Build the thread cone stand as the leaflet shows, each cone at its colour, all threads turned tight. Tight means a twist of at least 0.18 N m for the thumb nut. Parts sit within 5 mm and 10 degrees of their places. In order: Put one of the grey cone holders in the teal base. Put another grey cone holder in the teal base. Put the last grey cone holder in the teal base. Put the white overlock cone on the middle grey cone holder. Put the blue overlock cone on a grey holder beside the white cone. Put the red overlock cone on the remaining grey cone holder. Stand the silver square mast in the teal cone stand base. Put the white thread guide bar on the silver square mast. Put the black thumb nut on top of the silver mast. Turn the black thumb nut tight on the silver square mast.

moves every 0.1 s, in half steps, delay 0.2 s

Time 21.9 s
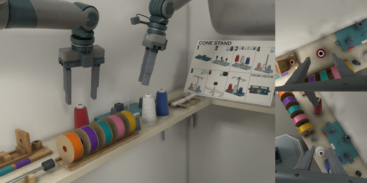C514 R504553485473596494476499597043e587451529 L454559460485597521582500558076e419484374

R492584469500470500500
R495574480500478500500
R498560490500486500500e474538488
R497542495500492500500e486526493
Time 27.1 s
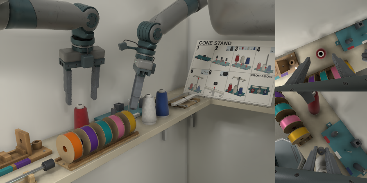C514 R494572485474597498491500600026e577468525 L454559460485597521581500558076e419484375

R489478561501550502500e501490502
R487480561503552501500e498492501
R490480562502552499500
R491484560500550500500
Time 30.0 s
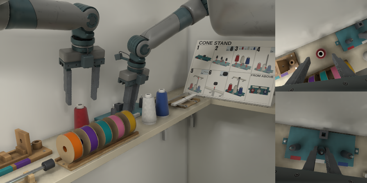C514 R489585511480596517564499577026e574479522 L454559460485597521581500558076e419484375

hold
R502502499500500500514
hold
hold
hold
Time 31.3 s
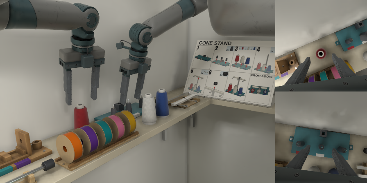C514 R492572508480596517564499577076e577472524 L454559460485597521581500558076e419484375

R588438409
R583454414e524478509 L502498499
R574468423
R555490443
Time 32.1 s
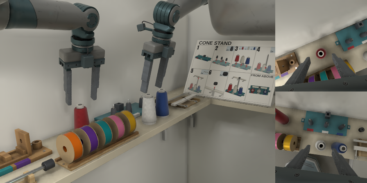C514 R512558487480596517564499577076e585464528 L454559460485597521581500558076e419484375

hold
hold
R497524504498500501500
R493550508
R488576512497502499500
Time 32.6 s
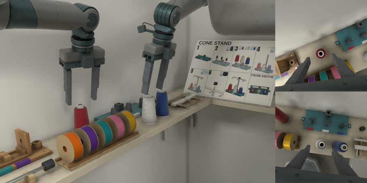C514 R512559486480596517564499577076e585465528 L454559460485597521581500558076e419484375

R485584516e489552490
R486580513
R489566510
R494542505
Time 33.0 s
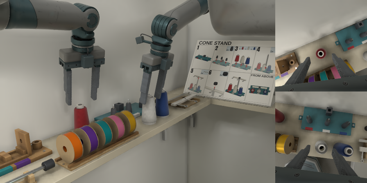C514 R510570488481597516564500577076e584471527 L454559460485597521581500558076e419484375

hold
hold
hold
hold
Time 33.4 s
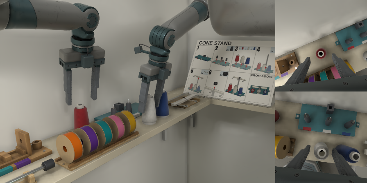C514 R509577489481597516564500577076e583477526 L454559460485597521581500558076e419484375

R502500499501500502460
R502498499500500500460
R502498499500500500460
R502498499500500500460
R499494498500500500490
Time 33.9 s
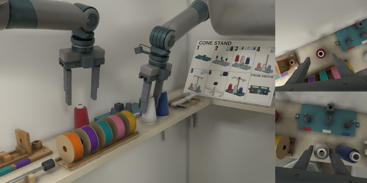C514 R509577489480597516564500577049e583477526 L454559460485597521581500558076e419484375

R500468500500500500490
R495440504500498500490
R480412523e501436511
R461400543e494420510
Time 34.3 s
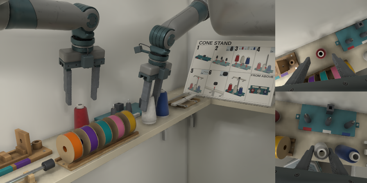C514 R509575489481597516564500577048e583476526 L454559460485597521581500558076e419484375

R439406567e485422505
R423420581e478436500
R419440585e473456495
R423458581501500502500
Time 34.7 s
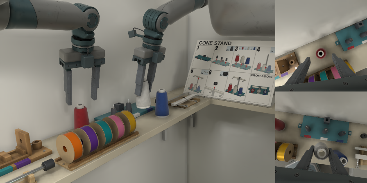C514 R501560498481597516564500577048e582463527 L454559460485597521581500558076e419484375

R442482565
R462500545
R481508525
R492506511
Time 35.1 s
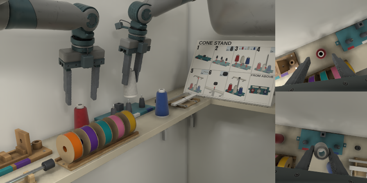C514 R491555508481597515564500577048e579460526 L454559460485597521581500558076e419484375

hold
hold
hold
R502518499
R503538501501500497500
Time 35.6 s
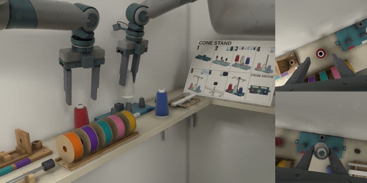C514 R489557511480597516563500577048e578461526 L454559460485597521581500558076e419484375

R503564501
R503578501e481546489
R504580498
R504570498
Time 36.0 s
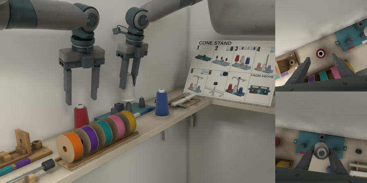C514 R489561511481597516564500577048e577464525 L454559460485597521581500558076e419484375

R504546498
hold
hold
hold
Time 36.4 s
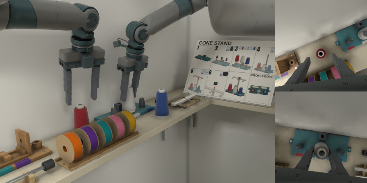C514 R489573511481597516563499577048e575471524 L454559460485597521581500558076e419484375

hold
R502504499500500500520
hold
hold
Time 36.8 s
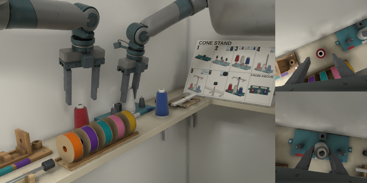C514 R489574511481597516563500577048e575472524 L454559460485597521581500558076e419484375

hold
R504492498
R505470496
R506442495
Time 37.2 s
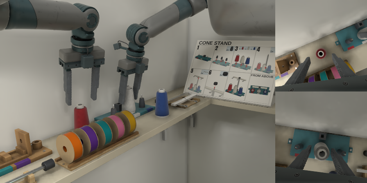C514 R489575511481597516563500577068e575472524 L454559460485597521581500558076e419484375

R512410492
R522392490500500500508e525434515
R550398485e545430521
R581418479
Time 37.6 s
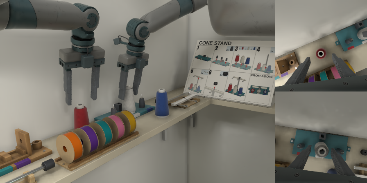C514 R489568510481597516563500577068e576468525 L454559460485597521581500558076e419484375

R611452478
R626476476
R628496476
R623508475e596502516
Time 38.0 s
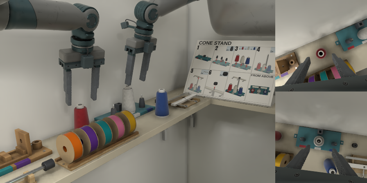C514 R499554508480597517563499577076e585459528 L454559460485597521581500558076e419484375

R607514478
R589518482500500500500
R559522489
R538528495
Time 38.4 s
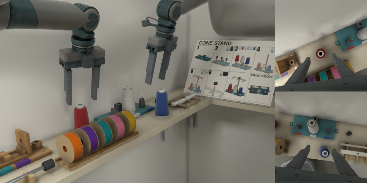C514 R520555504480597517563500577076e604459532 L454559460485597521581500558076e419485375

R517522499
hold
hold
hold
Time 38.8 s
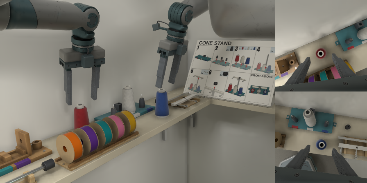C514 R526558504480597517563500577076e608461532 L454559460485597521581500558076e419485375

hold
hold
R496524502
R490548507
R484574512
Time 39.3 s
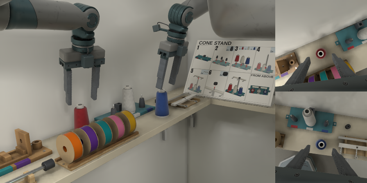C514 R526559504480597517563500577076e608462532 L454559460485597521581500558076e419485375

R483584515
R485580514e477548493
R487566510
R492542506
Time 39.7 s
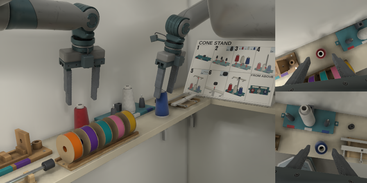C514 R523570506481597516563500577076e605468531 L454559460485597521581500558076e419485375

hold
R500506500
hold
hold
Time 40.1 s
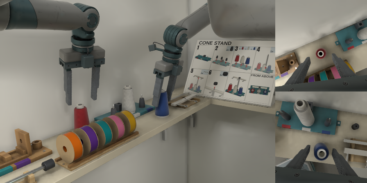C514 R522577507480597517563500577076e603473530 L454559460485597521581500558076e419485375

R502498499500500500460
R502498499500500500460
R502498499500500500460
R502498499500500500490
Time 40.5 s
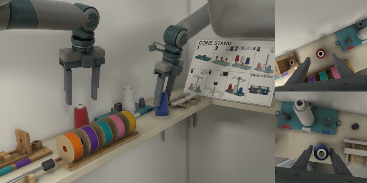C514 R522577507480597517563500577049e603473530 L454559460485597521581500558076e419485375

R501494497500500500490
R500470500500500500490
R495440504
R479412521
R460402541e487430506
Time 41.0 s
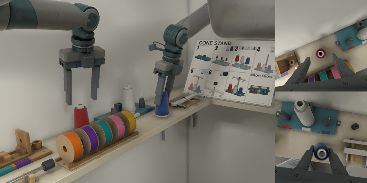C514 R522575507480597516563500577049e603473530 L454559460485597521581500558076e419485375

R437408563e468432502
R422422579e460444499
R418440583e456462496
R424456578501502502500e455476495
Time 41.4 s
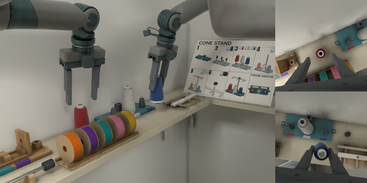C514 R514560515481597516563500577049e601461531 L454559460485597521581500558076e418485375

R443480561
R460500541
R477508522
hold
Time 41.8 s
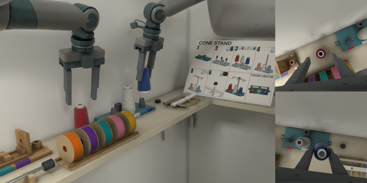C514 R504556525481597516564500577049e596458531 L454559460485597521581500558076e419485375

R499502503
hold
hold
R502518499 L497524504
R502538499500498500500 L494550510500498500500
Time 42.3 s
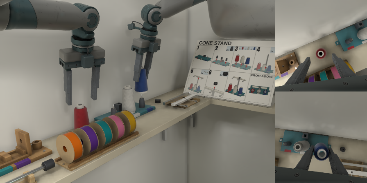C514 R502557528480597517564500577049e594459530 L454559460485597521581500558076e418485375

R502564499 L491576513
R501578497e481548493 L490586516
R501578497500500500500 L490578516
R501568497 L491566513
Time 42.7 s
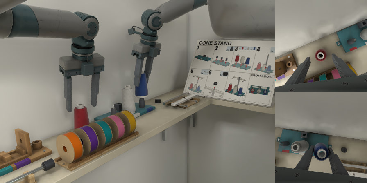C514 R502563528480597516563500577049e593463530 L453567462485597521581500559076e420488376

R503544496 L495540507
L499522503
L500506500
hold
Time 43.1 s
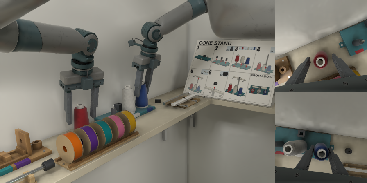C514 R502574528480597516564500577049e591469529 L451577464485597521581500559076e422494377

hold
hold
R502504499499500498519 L502498499500500500460
L502498499500500500460
L502498499500500500460
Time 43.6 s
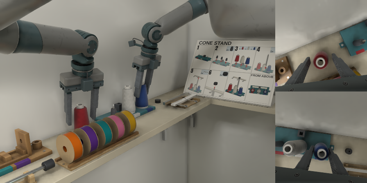C514 R502574528480597517564500577049e591470529 L451577464485597521581500559076e422495377

R501496497 L502498499500500500490
R503480496 L503484501500500500490
R506450495 L507458505500500500490e494476512
R508414494498502501500 L519436522e499470529
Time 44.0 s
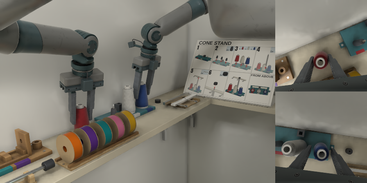C514 R502574528481597516564500577068e590470529 L451577464485597521581500559048e422495377

R512382492496508502500 L539422545e509466560
R519364493493516499500 L561422568e522472587
R530358499488528499500 L574426586e534474608
R546368504483536497460 L581434595e544480616
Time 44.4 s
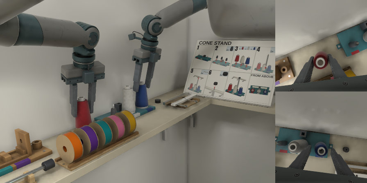C514 R503564527481597516564500577068e593464530 L453570467485597521581500559048e422491380

R564386509481542498460 L581440596e550480614
R580408515479546497479 L577448592e553482606
R590430517479548497500 L570458582503502501500e551486593
R596450521477550498500 L558478565e546496573
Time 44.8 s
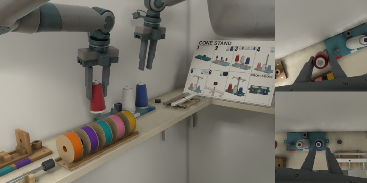C514 R509544528483598512576505564028e601452531 L465560481485597520581500559048e428487397

R602464522479548497500 L539498544e534504548
R602474524479548497500 L523510525
R604478523479548497500
R602480524479548497500
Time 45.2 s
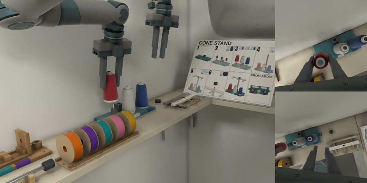C514 R525534532487599503592511538026e619448531 L475556493485597521581500558048e436486410

R604480523479550497500e591500486
R602480524479548497500e587500483
R602484524479548497500e584500480
R596490525479548497500
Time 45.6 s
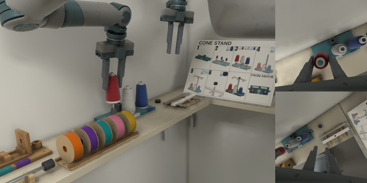C514 R539531535488599496598513515026e631448530 L476557494485596522581500558048e436487411

R589500529479550497500
R575514531479550497500
R561536535479548497500
R536562538479546497500
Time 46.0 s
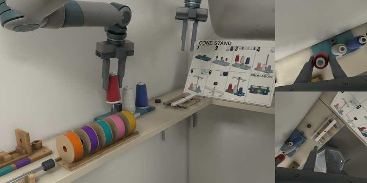C514 R555530540487598488599512488026e645449526 L476557494485596522581500558048e436487411

R509592542481544498500
R480614543483540497500e445546520
R460626541486534498500
R452626538488530499500
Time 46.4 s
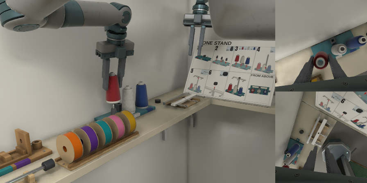C514 R562538546484597480592507462026e649454525 L476557494485596522581500558048e436487411

R448620536491526500500
R452608530493522499500
R459594526495520498500
R465576519496516500500
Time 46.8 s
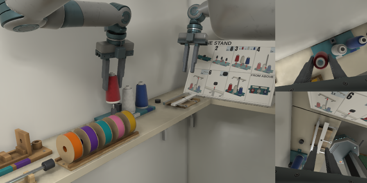C514 R555558553481595475584502446026e637463529 L475557494485596522581500558048e436487411

R475560512497512499500
R483540506
R490522502500504500500e473514499
R496506500
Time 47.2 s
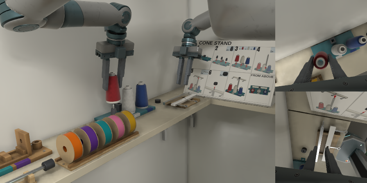C514 R550571557479594473578499438026e627471530 L476557494485596522581500558048e436487411

hold
hold
hold
hold
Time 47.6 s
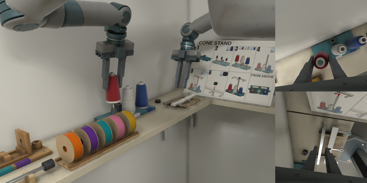C514 R548574557479594473577499437026e625473530 L476557494485596522581500558048e436486411

hold
R500496496 L498498496
R499496494
hold
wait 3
